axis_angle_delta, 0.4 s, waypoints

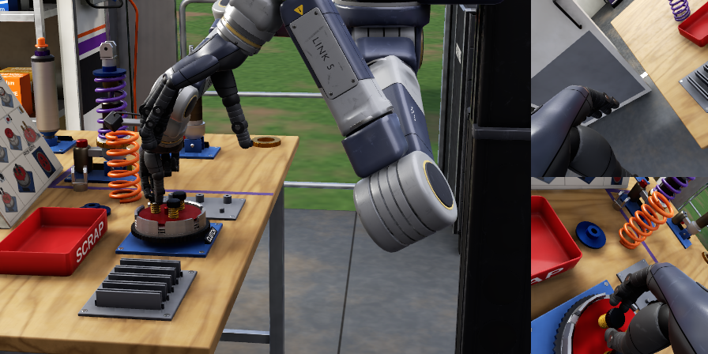R 504 -113 91, 0 -1 -100, 48 -88 1, 26, tips 13 26 124, 24 68 125, 7 67 125, -9 40 60, -21 39 55. L 305 370 328, 0 0 -100, -100 0 0, 96, tips 15 12 123, 21 -106 124, 4 -106 125, -13 -107 122, -28 -104 102. Base. Camera 61 1433 603, 14 -95 -29, -99 -15 -1

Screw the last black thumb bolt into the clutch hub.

right position: -0.1 0.0 0.0; rotation: 0.00 0.01 1.00 50.9; gripper: 2.8; thumb: 0.2 -0.1 0.0; index: 0.0 0.0 0.0; middle: 0.0 0.1 0.0; ring: 0.0 0.0 0.3; little: 0.0 0.0 0.3
left position: 0.0 0.0 0.0; rotation: 0.75 -0.66 0.06 0.1
base: 0.0 0.0 0.0
